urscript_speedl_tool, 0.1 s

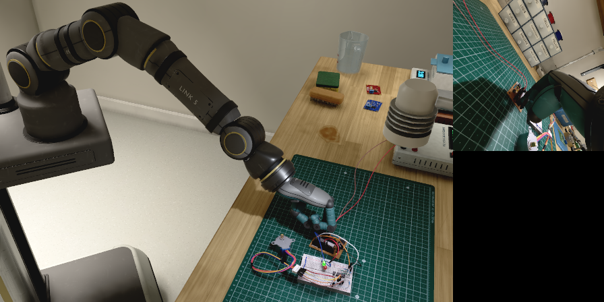R 161 535 506, 18 94 -30, 88 -29 -38, 0, tips 18 37 68, 15 37 103, 5 37 63. Camera 559, 0 58 82, 100 0 0

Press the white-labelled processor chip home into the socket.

speedl(in_tool([-0.004, 0.004, -0.009, 0.00, 0.00, 0.00]), a=5)
rq_move(255)
set_thumb([0.000, 0.000, 0.000])
set_index([0.013, -0.018, -0.003])
set_middle([0.000, 0.000, 0.000])
